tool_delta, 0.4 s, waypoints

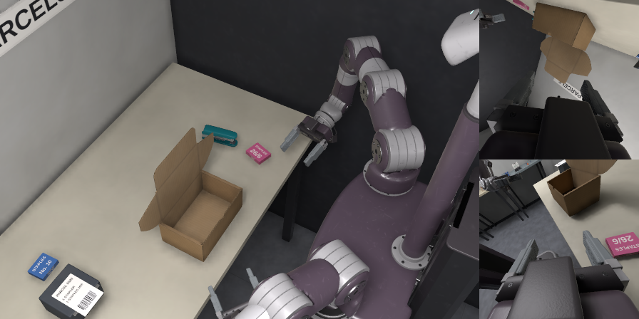R 174 1280 1076, -64 37 -67, -67 17 73, 91. L -22 1234 614, -37 7 93, -91 18 -37, 94. Base. Camera 1395, 0 77 64, 100 0 0

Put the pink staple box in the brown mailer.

R492533494503491416500 L499499499500500500500 B500500501
